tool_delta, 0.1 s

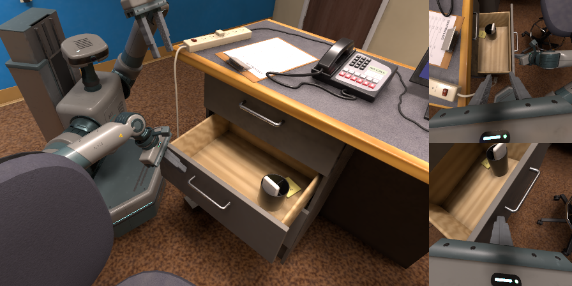R -81 751 640, 55 83 8, -26 26 -93, 0. L -145 406 831, 33 92 -22, -56 0 -83, 50. Camera 908, 3 69 72, 100 -5 0

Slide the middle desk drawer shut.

R519432534511497485500 L501499500500500500500
